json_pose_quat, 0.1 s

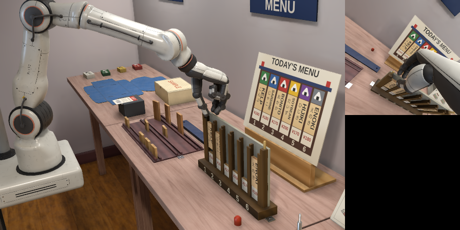R 637 -218 233, 4 -1 -100, 100 3 4, 14, tips 21 49 177, 33 84 178, 9 83 178, -15 60 80, -32 59 72. Base. Camera 25 -1405 732, 34 87 -36, 92 -39 -8
{"arm": {"position": [0.637, -0.218, 0.233], "rotation": [0.016, 0.696, 0.718, 0.012], "gripper": 0.014, "thumb": [0.021, 0.049, 0.177], "index": [0.033, 0.084, 0.178], "middle": [0.009, 0.083, 0.178], "ring": [-0.015, 0.060, 0.080], "little": [-0.032, 0.059, 0.072]}, "base": [0.000, 0.000, 0.000]}

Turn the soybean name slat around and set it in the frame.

{"arm": {"position": [0.637, -0.218, 0.234], "gripper": 0.027, "thumb": [0.021, 0.042, 0.177], "index": [0.034, 0.090, 0.178], "middle": [0.009, 0.090, 0.178], "ring": [-0.015, 0.058, 0.088], "little": [-0.031, 0.056, 0.079]}}
